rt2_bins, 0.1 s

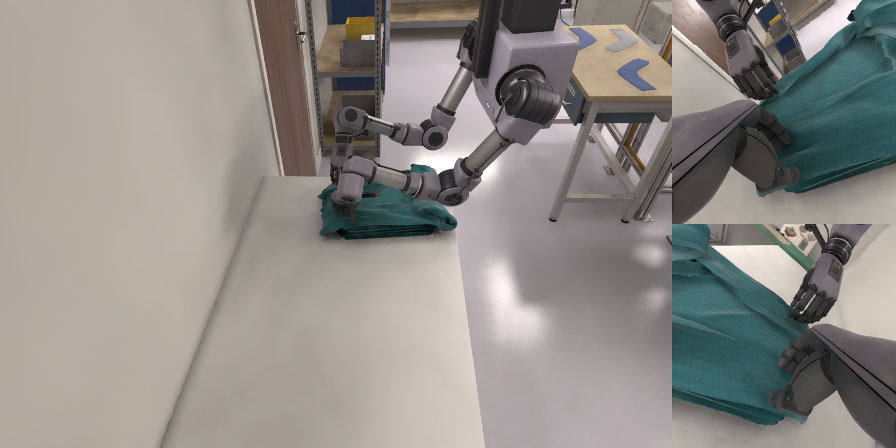R 499 -99 886, 0 0 -100, 16 99 0, 35, tips 15 22 124, 23 72 125, 5 72 125, -13 73 122, -33 73 110. L 499 96 887, 0 0 -100, -15 99 0, 36, tips 15 -21 125, 23 -72 125, 5 -72 125, -13 -73 122, -34 -73 110. Base. Camera 519 1217 1868, 2 -74 -67, -100 3 -6

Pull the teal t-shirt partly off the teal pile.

0 128 128 127 128 128 128 162 128 128 128 128 128 128 128 128 128 128 128 128 128 128 128 128 128 127 128 128 128 161 128 128 128 128 128 128 128 128 128 128 128 128 128 128 128 128 128 128
